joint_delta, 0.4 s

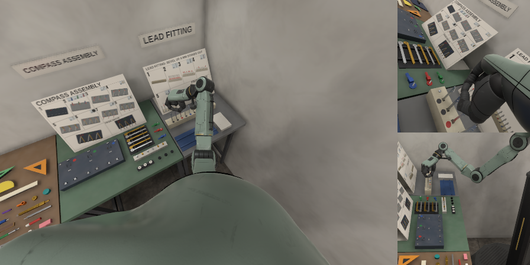R joints -13 33 87 49 -99 -55, 618 297 910, -2 23 -97, 7 97 23, 0, tips 22 49 127, 26 61 128, 8 54 76, -14 52 68. Torso joints 564. Base. Head 14 56. Camera 96 15 1532, 54 14 -83, 25 -97 0

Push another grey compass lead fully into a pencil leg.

R493499488494510496501t501506498i501495499m500499504r500498504 B500500500
